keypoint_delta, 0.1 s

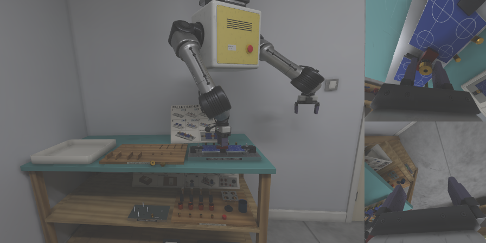R 782 190 1085, 0 100 0, 93 1 -37, 94. L 219 328 949, 0 100 0, -25 0 97, 36. Base. Camera 1228, -1 20 98, 100 4 0

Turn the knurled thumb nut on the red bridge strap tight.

R500500500500500501500500500 L500499500505500466493501537 B500500500
